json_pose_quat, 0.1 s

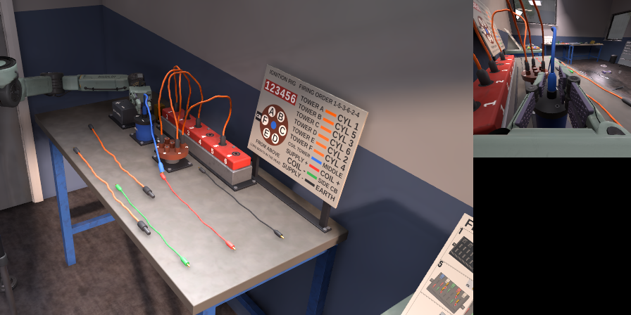R 694 -170 132, -25 -97 -1, -97 25 1, 24. Base. Camera 76 -1790 909, 47 73 -50, 86 -51 7
{"arm": {"position": [0.694, -0.170, 0.132], "rotation": [0.561, 0.437, -0.558, 0.427], "gripper": 0.024}, "base": [0.000, 0.000, 0.000]}

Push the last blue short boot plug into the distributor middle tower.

{"arm": {"position": [0.696, -0.163, 0.136], "rotation": [0.561, 0.437, -0.558, 0.428]}}
